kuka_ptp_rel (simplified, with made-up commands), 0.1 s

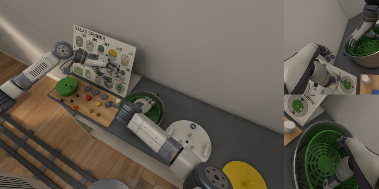R joints 54 20 -83 98 20 -81 74, 525 -4 63, -2 -6 -100, 100 8 -2, 96, tips 14 -27 114, 19 124 113, 3 108 115, -13 116 111, -30 121 88. L joints 33 43 -27 96 86 -60 -40, 582 186 197, 17 -30 -94, -47 81 -34, 50, tips 15 -14 125, 24 -80 125, 6 -79 125, -10 -40 66, -21 -39 59. Torso joints 811. Base. Camera 241 -194 753, 47 29 -83, 49 -87 -2

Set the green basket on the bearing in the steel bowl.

R: GRIP(73.3)
R: SET_thumb({thumb_x -5.1, thumb_y 4.9, thumb_z 1.1})
R: SET_index({index_x 0.4, index_y -2.6, index_z 0.4})
R: SET_middle({middle_x 0.8, middle_y -4.9, middle_z -11.5})
R: SET_ring({ring_x 0.7, ring_y -9.7, ring_z -23.8})
R: SET_little({little_x 3.4, little_y -22.7, little_z -22.5})
L: GRIP(49.9)
